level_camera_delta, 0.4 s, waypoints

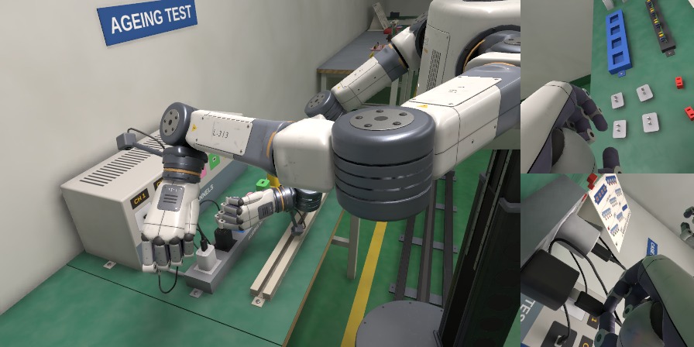R -136 475 682, -93 4 36, -36 -2 -93, 0, tips 17 38 106, 19 52 108, 6 45 63, -10 42 56, -22 42 51. L -182 394 430, -13 99 2, 14 0 99, 10, tips 17 -29 106, 18 -65 107, 6 -43 75, -10 -41 66, -21 -39 60. Base. Camera 608, -3 49 87, 100 7 0

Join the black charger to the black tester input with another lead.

R499507499500500500501t504522485i505480483m500500500r500500500l501499501 L500500500500500500499t500500500i500500500m500499499r500500500l500500499 B500500500
